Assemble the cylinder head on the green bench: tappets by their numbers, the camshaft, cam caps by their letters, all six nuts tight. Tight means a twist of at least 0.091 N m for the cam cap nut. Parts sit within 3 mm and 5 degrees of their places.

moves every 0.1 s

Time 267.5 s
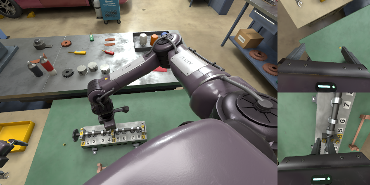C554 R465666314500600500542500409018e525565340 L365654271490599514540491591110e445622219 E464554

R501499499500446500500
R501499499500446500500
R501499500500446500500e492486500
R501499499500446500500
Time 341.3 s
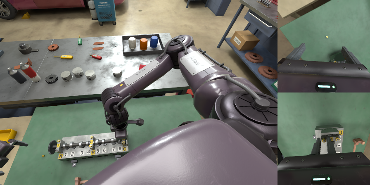C554 R480665303500600500522500402018e536567341 L365654271490598514540491591110e445622219 E464554

R501500499500446500500e492487502
R500500500500445500500e493491501
R501499500500445500500
R501499499500446500500
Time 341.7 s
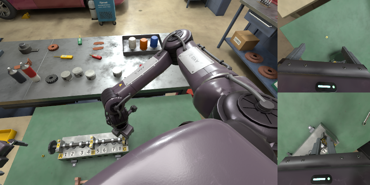C554 R480665303500600500588500452018e534563342 L365654271490598514540491591110e445622219 E464554

R501499499500446500500
R501500499500446500500e490487500
R500499500500446500500
R500499499500446500500
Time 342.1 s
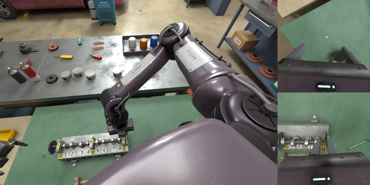C554 R480665303500600500597500522018e530558342 L365654271490598514540491591110e445622219 E464554

R501500499500446500500
R501500499500446500500e491487500
R501499499500445500500
R501499499500445500500e494491500
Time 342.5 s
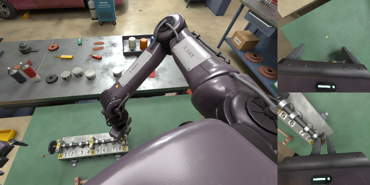C554 R480665303500600500548499588018e526552341 L365654271490598514540491591110e445622219 E464554

R501499499500446500500e498496500 Le498500500
R501499500500446500500e499497500 Le498500499
R501500500499446500500e501499501
R501500499499446500500e501500501
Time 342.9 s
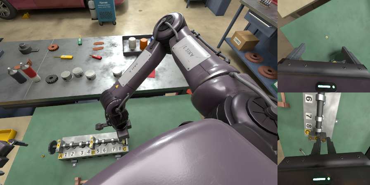C554 R480666303500600500458500591018e525551341 L365654271490598514540491591110e445622218 E464554

R501500499500446500500e500501501
R501499500500446500500e500500500 Le498501500
R500499500500446500500e500500501
R500500499500446500500e499499500 Le498499500
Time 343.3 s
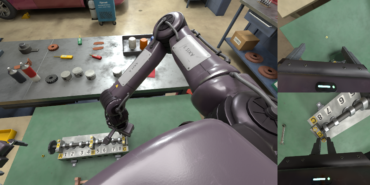C554 R480665303500600500408500539018e525551341 L365654271490598514540491591110e445622218 E464554

R501500499500446500500
R501499499500446500500
R500499499500449500500e480476493
R501499499500469500500e482478493
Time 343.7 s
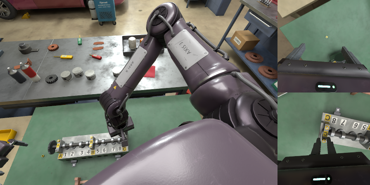C554 R480665303500600501411500455018e520544340 L365654271490598514540491591110e445622218 E464554

R501499500500490500500
hold
R501500500500500500483
hold
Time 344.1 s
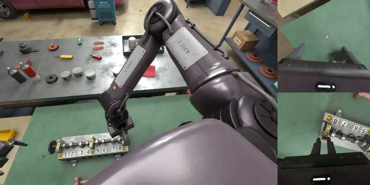C554 R480665303500600500413501451018e518542339 L365654271490598514540491591110e445622218 E464554

hold
hold
hold
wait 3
R501499500500523500500
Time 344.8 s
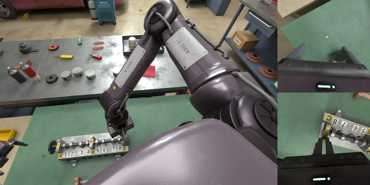C554 R480665303500600500413500452010e518542339 L365654271490598514540491591110e445622219 E464554

R501499500500547500500
R501499499500554500500e516520506
R501499499500554500500e518522506
R501499500500554501500
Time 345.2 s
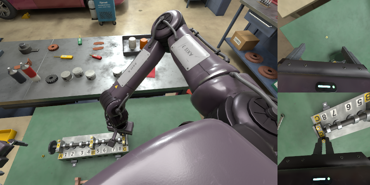C554 R480665303501600500404501526010e525551341 L365654271490598514540491591110e445622218 E464554

R501499500500554500500
R501499500500554500500
R501499500501554500500
R501499500501554500500
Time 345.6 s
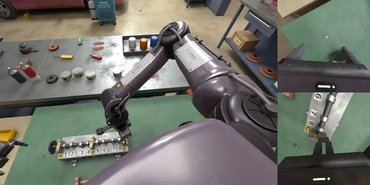C554 R480665303500600500455500589010e530558342 L365654271490598514540491591110e445622218 E464554

R501499500500554500500
R502499500500554500500
R502499500501555500500
R502499500501555500500e503505500
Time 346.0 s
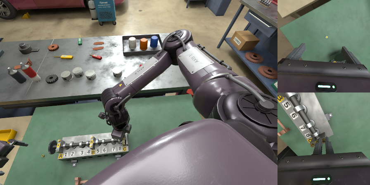C554 R480665303500600500537500593010e534564342 L365654271490598514540491591110e445622218 E464554

R501499500500554500500
R501499500500554500500e503506499
R501499500500554500500
R501499500500554500500
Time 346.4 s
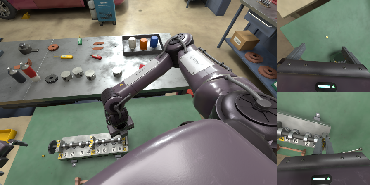C554 R480665303500600500593500536010e536566342 L365654271490598514540491591110e445622218 E464554

R502499500500554500500
R502499500500554500500
R501499500500554500500e502507498
R501499500500554500500e499502499
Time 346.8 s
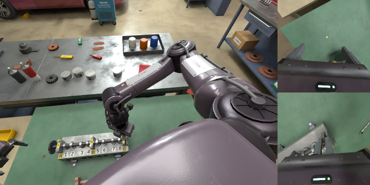C554 R480665303500600500589500454010e539571341 L365654271490598514540491591110e445622219 E464554

R501499500500554500500e497496501
R501499500500554500500e497496501
R502499500500554499500
R502499500500554500500e497499499
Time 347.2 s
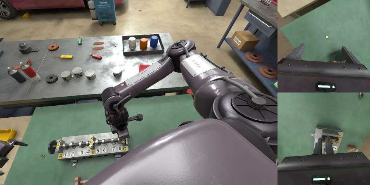C554 R480665303500600500526500403010e538571341 L365654271490598514540491591110e445622219 E464554

R502498500500554500500
R501498500500554500500e501503499
R501498500500554500500
R501498500500553500500
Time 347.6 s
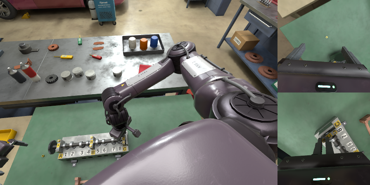C554 R480665303500600500455500411010e539573340 L365654271490598514540491591110e445622218 E464554

R501498499500550500510e508517494
R501498500500532500508e507516494
R501498500500511500500
hold
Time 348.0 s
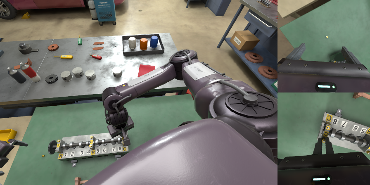C554 R480665303500600500412500452010e542578338 L365654271490598514540491591110e445622218 E464554

hold
R501499499
R501500498500500500500
hold
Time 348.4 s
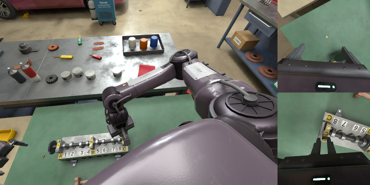C554 R480665303500600500412500452018e542578338 L365654271490598514540491591110e445622218 E464554

hold
hold
R501499499500476500500e494487505
R501499500500453500500e490480507
